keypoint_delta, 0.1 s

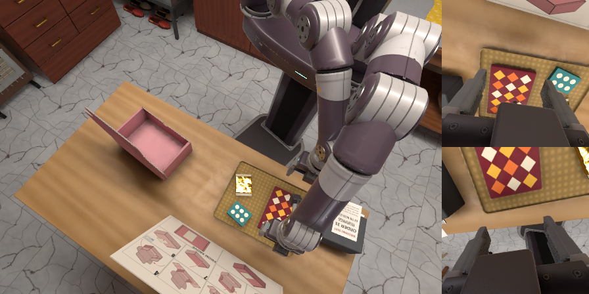R 274 742 233, 0 100 -1, -88 1 47, 83. L 172 741 49, 0 100 0, -89 0 46, 84. Base. Camera 1656, 1 91 42, 100 -1 0

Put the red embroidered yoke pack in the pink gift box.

R494524497490499506510499494 L498524500511499495491499506 B500500500
